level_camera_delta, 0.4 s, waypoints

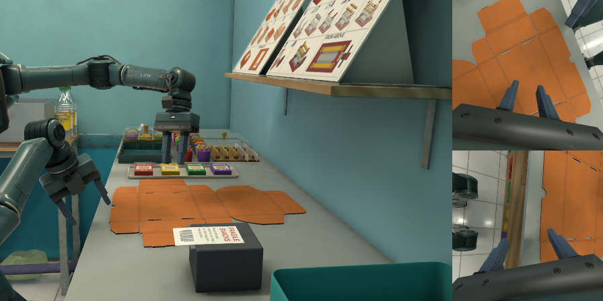R -299 329 936, 28 87 40, 78 -45 44, 75. L -127 239 1085, -4 95 -30, -90 9 43, 35. Base. Camera 361, 1 19 98, 100 -4 0

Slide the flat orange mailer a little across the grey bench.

R473523548513526499500 L518539514490468505500 B500500500
